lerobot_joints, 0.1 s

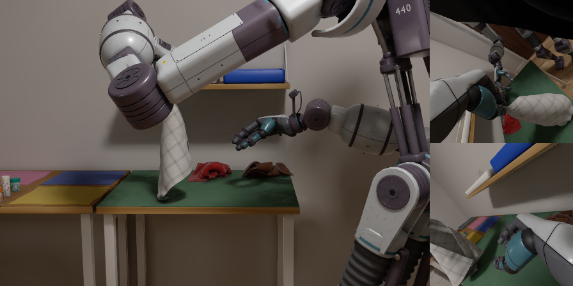R joints 0 27 -21 130 4 -41 88, 518 -52 922, 38 78 -50, 90 -44 0, 34, tips 21 30 154, 30 85 155, 5 85 155. L joints 57 42 -31 106 100 -92 -93, 619 151 1099, 35 -33 -88, 68 73 0, 0, tips 19 -51 154, 30 -65 156, 5 -63 155. Torso joints 540. Base. Camera -784 1398 1202, 69 -71 -14, -72 -70 -1
{"right_j1.pos": -0.1, "right_j2.pos": 27.4, "right_j3.pos": -21.4, "right_j4.pos": 130.4, "right_j5.pos": 4.1, "right_j6.pos": -40.7, "right_j7.pos": 87.8, "right_grip.pos": 29, "right_thumb_x.pos": 21.3, "right_thumb_y.pos": 30.5, "right_thumb_z.pos": 153.7, "right_index_x.pos": 29.9, "right_index_y.pos": 85.4, "right_index_z.pos": 154.8, "right_middle_x.pos": 5.4, "right_middle_y.pos": 85.0, "right_middle_z.pos": 155.0, "left_j1.pos": 57.3, "left_j2.pos": 42.4, "left_j3.pos": -31.4, "left_j4.pos": 105.6, "left_j5.pos": 100.4, "left_j6.pos": -91.6, "left_j7.pos": -93.3, "left_grip.pos": 0, "left_thumb_x.pos": 18.9, "left_thumb_y.pos": -50.9, "left_thumb_z.pos": 153.9, "left_index_x.pos": 29.8, "left_index_y.pos": -65.1, "left_index_z.pos": 155.7, "left_middle_x.pos": 5.2, "left_middle_y.pos": -62.9, "left_middle_z.pos": 154.9, "t1.pos": 540.3, "forward.pos": 0.0, "left.pos": 0.0, "turn_left.pos": 0.0}

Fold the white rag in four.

{"right_j1.pos": -0.1, "right_j2.pos": 27.4, "right_j3.pos": -21.4, "right_j4.pos": 130.4, "right_j5.pos": 4.1, "right_j6.pos": -40.7, "right_j7.pos": 87.8, "right_grip.pos": 29, "right_thumb_x.pos": 21.3, "right_thumb_y.pos": 30.4, "right_thumb_z.pos": 153.7, "right_index_x.pos": 29.9, "right_index_y.pos": 84.7, "right_index_z.pos": 154.8, "right_middle_x.pos": 5.4, "right_middle_y.pos": 85.0, "right_middle_z.pos": 154.9, "left_j1.pos": 57.9, "left_j2.pos": 41.4, "left_j3.pos": -31.3, "left_j4.pos": 101.5, "left_j5.pos": 100.7, "left_j6.pos": -92.4, "left_j7.pos": -98.4, "left_grip.pos": 0, "left_thumb_x.pos": 23.2, "left_thumb_y.pos": -72.8, "left_thumb_z.pos": 145.9, "left_index_x.pos": 29.1, "left_index_y.pos": -50.2, "left_index_z.pos": 149.5, "left_middle_x.pos": 6.6, "left_middle_y.pos": -55.4, "left_middle_z.pos": 151.0, "t1.pos": 540.2, "forward.pos": 0.0, "left.pos": 0.1, "turn_left.pos": 0.0}
